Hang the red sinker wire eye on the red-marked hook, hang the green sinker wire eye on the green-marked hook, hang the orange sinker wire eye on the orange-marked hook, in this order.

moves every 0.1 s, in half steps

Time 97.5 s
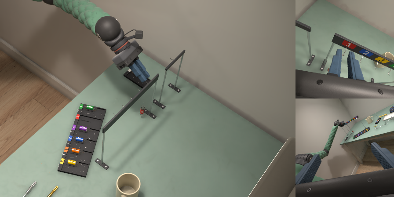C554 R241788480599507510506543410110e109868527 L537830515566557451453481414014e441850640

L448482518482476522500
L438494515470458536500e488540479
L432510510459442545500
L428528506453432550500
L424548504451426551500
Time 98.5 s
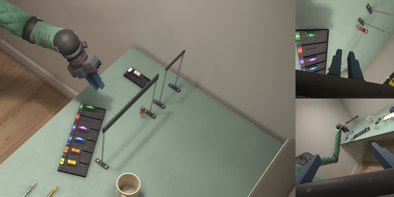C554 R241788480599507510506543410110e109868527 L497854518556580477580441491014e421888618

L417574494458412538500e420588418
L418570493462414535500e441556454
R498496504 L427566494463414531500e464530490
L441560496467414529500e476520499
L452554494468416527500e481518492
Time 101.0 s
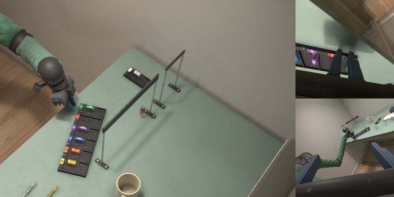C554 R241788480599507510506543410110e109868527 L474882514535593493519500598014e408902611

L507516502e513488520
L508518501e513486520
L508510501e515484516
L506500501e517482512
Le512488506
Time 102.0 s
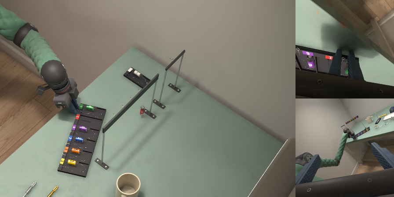C554 R241788480599507510506543410110e109868527 L477886514535593493519500598014e412897617

hold
hold
hold
hold
hold
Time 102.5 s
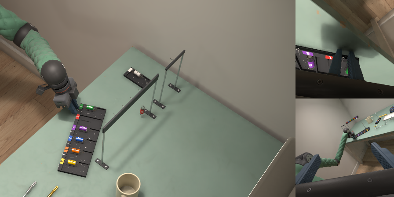C554 R241788480599507510506543410110e109868527 L477886514535593493519500598014e412897617

hold
hold
hold
hold
hold
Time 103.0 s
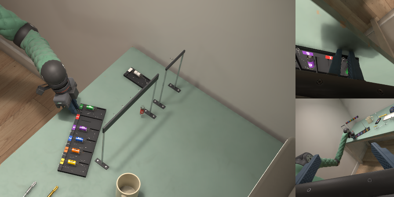C554 R241788480599507510506543410110e109868527 L477886514535593493519500598014e412897617

hold
hold
hold
Le510492503
L500498500e516484510
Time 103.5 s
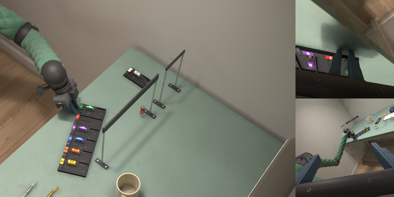C554 R241788480599507510506543410110e109868527 L477886514535593493519500598014e413897618

Le517480512
Le517480512
hold
hold
hold
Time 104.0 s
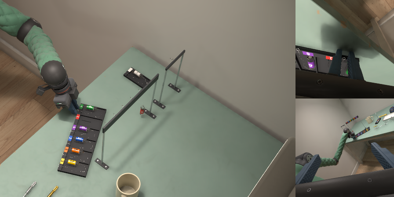C554 R241788480599507510506543410110e109868527 L477886514535593493519500598014e416893621

L498496501500500500493e508492501
Le513484507
hold
L498494501
Le510490503
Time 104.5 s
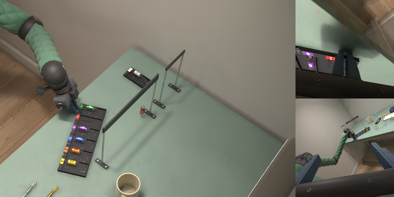C554 R241788480599507510506543410110e109868527 L477886514535594493519500598006e417892623

Le516482510
hold
hold
hold
hold
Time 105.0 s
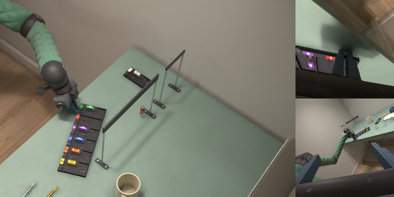C554 R241788480599507510506543410110e109868527 L477886514535593493519500598006e419889624

hold
hold
hold
hold
hold
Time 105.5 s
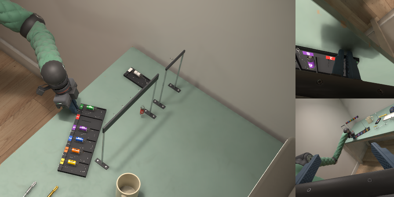C554 R241788480599507510506543410110e109868527 L477886514535593493519500598006e419889624

hold
hold
L497482502e524472511
L499464506500502500500e544444524
L510436513503510498500e565408538
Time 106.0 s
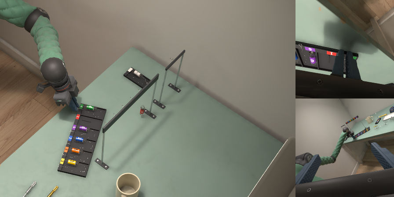C554 R241788480599507510506543410110e109868527 L477881515535593493521499598006e423884628

L520416520509520498500e579378545
L531404527514540499500e567386537
L537404532520558497500
L529418528526568495500
L522428521529574495500
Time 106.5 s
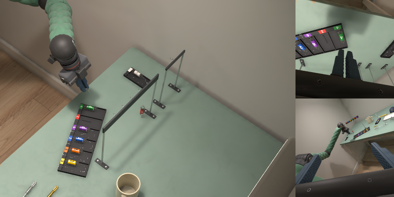C554 R241788480599507510506543410110e109868527 L485858521535593493564481574006e438857638

L515436516529576495500
L511438511528576493500
R497498502 L511438507528576491500
L512438503529576485500
L518440496530580477500
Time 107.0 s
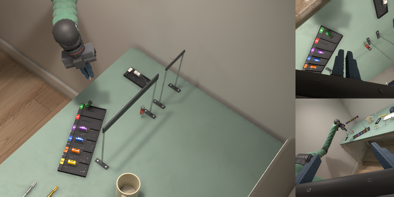C554 R241788480599507510506543410110e109868527 L490842523540591492592461505006e444842640

L523444484528582471500
L536454464529588462500e512466496
L548464447532592457500
L558470434536592452500
L560476428535588450500
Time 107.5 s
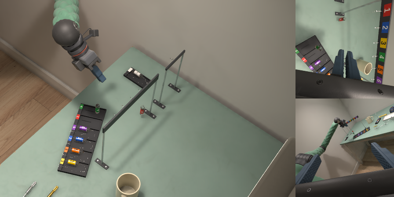C554 R241788480599507510506543410110e109868527 L501832511558578478549445432006e447832640

L559480423536586446500
L555484424537582443500
L547486430535574444500e507492479
L538488442532564447500e501520476
L528490461522544460500
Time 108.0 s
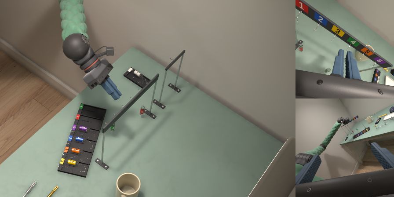C554 R241788480599507510506543410110e109868527 L516829490568555453459475412006e449827636

L518494478512528473500
L507496492505512486500
hold
hold
L498496501
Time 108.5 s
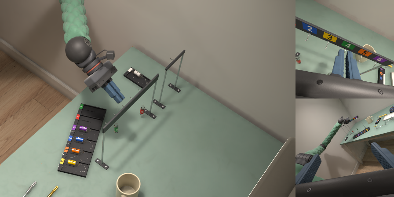C554 R241788480599507510506543410110e109868527 L518829488569551449450482415006e449827636

hold
L498494501500502500500
hold
L498496504
hold
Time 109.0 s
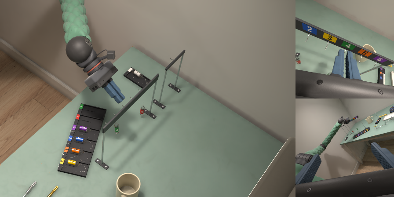C554 R241788480599507510506543410110e109868527 L518829488569551448450482415006e449827636

hold
hold
hold
hold
hold
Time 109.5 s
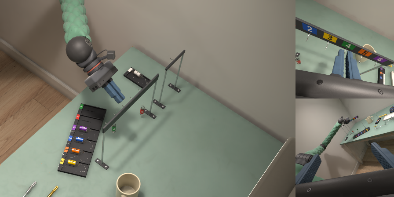C554 R241788480599507510506543410110e109868527 L518829488569551448450482415006e449828636

hold
hold
hold
hold
hold
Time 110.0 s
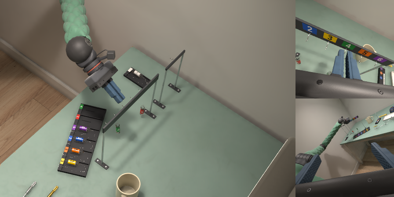C554 R241788480599507510506543410110e109868527 L518829488569551448450482415006e449828636

hold
hold
hold
hold
hold
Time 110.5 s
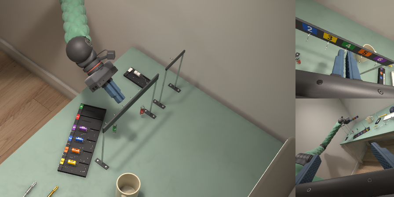C554 R241788480599507510506543410110e109868527 L518829488569551448450482415006e449828636

hold
hold
hold
hold
hold
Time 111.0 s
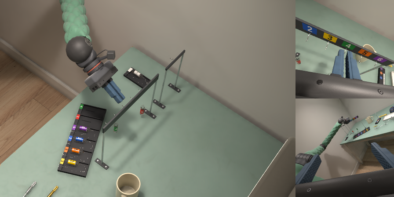C554 R241788480599507510506543410110e109868527 L518829488569551448450482415006e449828636

hold
hold
hold
hold
hold
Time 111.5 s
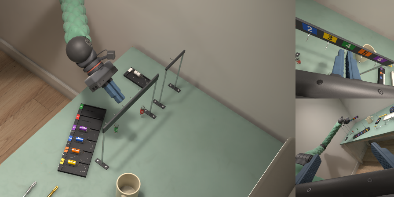C554 R241788480599507510506543410110e109868527 L518829488569551448450482415006e449828636

hold
hold
hold
hold
hold
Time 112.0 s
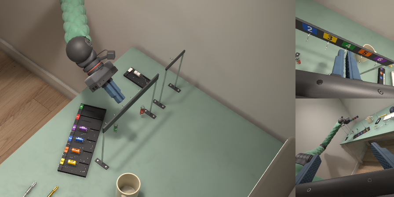C554 R241788480599507510506543410110e109868527 L518829488569551448450482415006e449828636

hold
hold
hold
hold
hold
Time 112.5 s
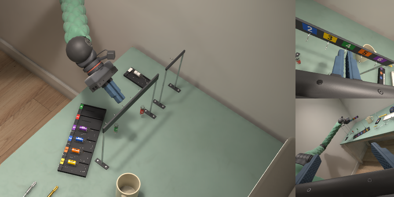C554 R241788480599507510506543410110e109868527 L518829488569551448450482415006e449828636

hold
hold
hold
hold
hold
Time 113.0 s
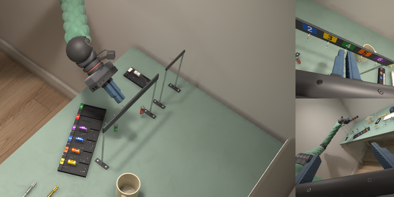C554 R241788480599507510506543410110e109868527 L518829488569551448450482415006e449828636

hold
hold
hold
hold
hold
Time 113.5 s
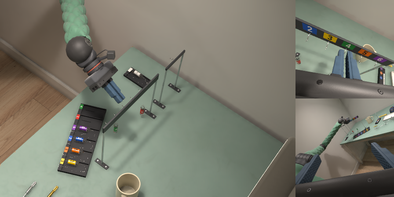C554 R241788480599507510506543410110e109868527 L518829488569551448450482415006e449828636

L500498500
L503504498
L505508496
L506506495e502508486
L506502495e502510483
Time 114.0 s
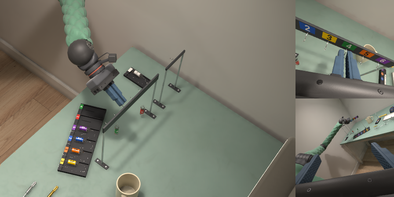C554 R241788480599507510506543410110e109868527 L519831487569551448450482415006e450828635

L505502496e502508483
L503500498e503500488
L502498499e504494489
L502498499e504494489
hold
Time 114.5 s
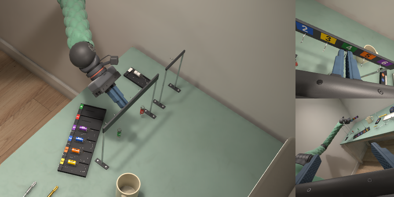C554 R241788480599507510506543410110e109868527 L521832485569551448450482415006e450830633

L501498502
hold
hold
hold
hold
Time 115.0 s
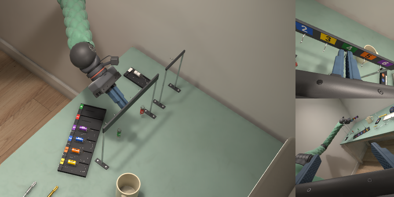C554 R241788480599507510506543410110e109868527 L521832485569551448450482416006e450830633

hold
hold
hold
hold
hold
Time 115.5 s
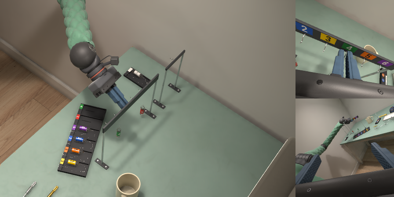C554 R241788480599507510506543410110e109868527 L521832485569551448449482416006e450830633

hold
hold
hold
hold
hold
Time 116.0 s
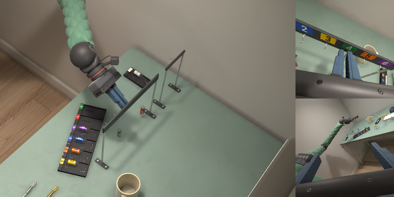C554 R241788480599507510506543410110e109868527 L521832485569551448449482416006e450830633

hold
hold
hold
L497496502500498500508
hold
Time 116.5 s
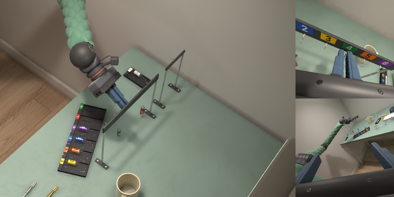C554 R241788480599507510506543410110e109868527 L521832485569551449450482415010e450830633

L498494501500500500500
L498494501
hold
hold
hold
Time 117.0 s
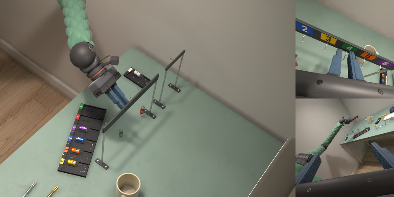C554 R241788480599507510506543410110e109868527 L521832485569551449450482415014e450830633

hold
hold
hold
hold
hold
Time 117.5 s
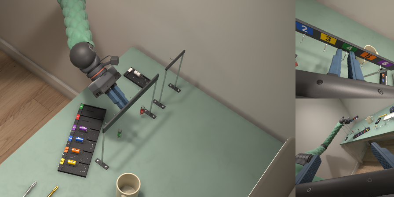C554 R241788480599507510506543410110e109868527 L521832485569551449450482415014e450830633

hold
hold
hold
hold
hold
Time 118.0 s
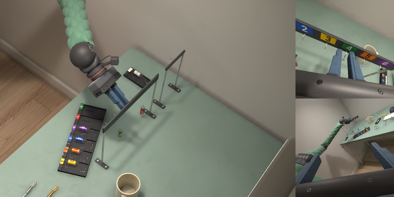C554 R241788480599507510506543410110e109868527 L521832485569551449450482415014e450830633

hold
hold
hold
hold
hold
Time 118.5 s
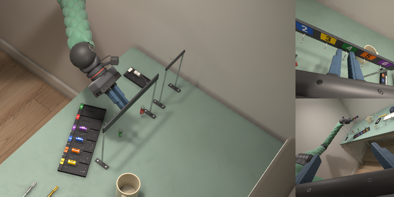C554 R241788480599507510506543410110e109868527 L521832485569551449450482415014e450830633

hold
hold
hold
hold
hold
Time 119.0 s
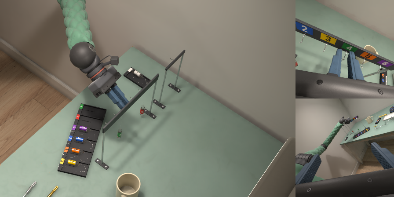C554 R241788480599507510506543410110e109868527 L521832485569551449450482415014e450830633

hold
hold
hold
hold
hold
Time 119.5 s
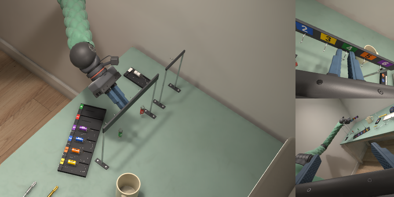C554 R241788480599507510506543410110e109868527 L521832485569551449450482415014e450830633

hold
hold
hold
hold
hold
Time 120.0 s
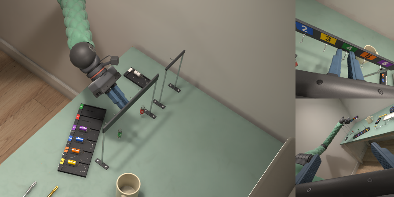C554 R241788480599507510506543410110e109868527 L521832485569551449450482415014e450830633

hold
hold
hold
hold
hold
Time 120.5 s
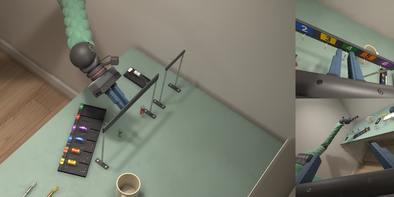C554 R241788480599507510506543410110e109868527 L521832485569551449450482415014e450830633

hold
hold
hold
hold
hold
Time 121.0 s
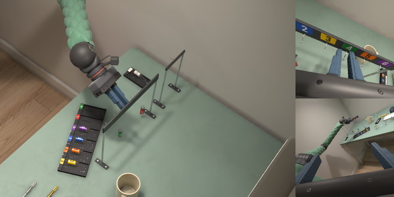C554 R241788480599507510506543410110e109868527 L521832485569551449450482415014e450830633

hold
hold
hold
hold
hold
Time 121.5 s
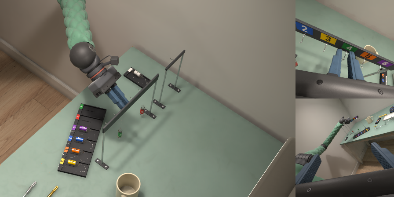C554 R241788480599507510506543410110e109868527 L521832485569551449450482415014e450830633

hold
hold
hold
hold
hold
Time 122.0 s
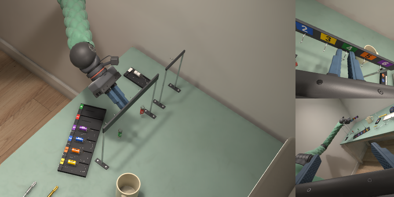C554 R241788480599507510506543410110e109868527 L521832485569551449450482415014e450830633

hold
hold
hold
hold
hold
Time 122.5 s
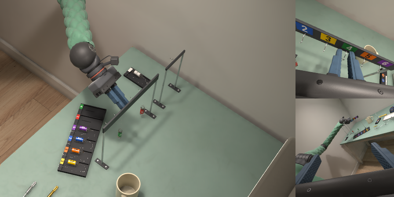C554 R241788480599507510506543410110e109868527 L521832485569551449450482415014e450830633

hold
L494492505
L487488510
L475482514497496502500
L461478515492492509500
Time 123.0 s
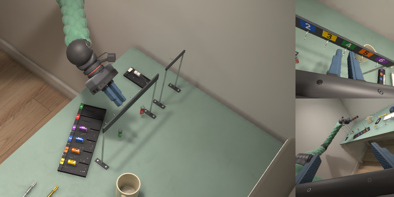C554 R241788480599507510506543410110e109868527 L518831487569552449451481415014e449831634

L453484509480476523500
L446494499468460537500
L445510488460448546500
L444526483455440550500
L441540480453434550500e511492456
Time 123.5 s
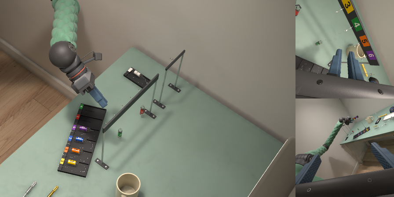C554 R241788479599507510506543410110e109868527 L503834485567563460507441419014e449835628

L443550479454432549500
L439556477453430547500
L439562477455430543500
L439564477458428541500
L437564475458424541500
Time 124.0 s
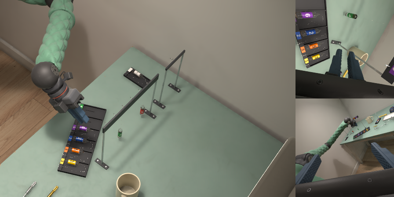C554 R241788480599507510506543410110e109868527 L486852478560576474573435478014e451835617

L437564475458424538500
L440562476462426532500
L443556476465430530500e491534446
L449552477467430529500e478566443
L453552479467424529500e466590438
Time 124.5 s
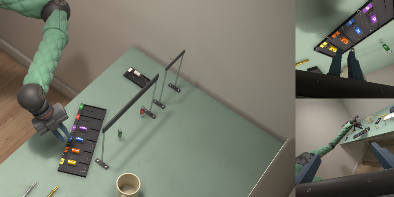C554 R241788480599507510506543410110e109868527 L473867472550585484580461547014e449845604

L456554479465418527500e457600435
L464548480467416526500e475552449
L476536486471420525500e504486469
L489522496479436519500e513468485
L494514499484456512500e511474489
